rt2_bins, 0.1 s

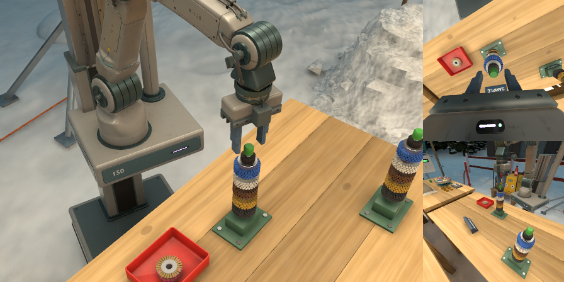R 527 131 273, 0 1 -100, 1 100 1, 50. Camera 1070 -262 869, -65 37 -67, 49 87 0

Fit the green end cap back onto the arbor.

0 122 126 135 128 128 128 128
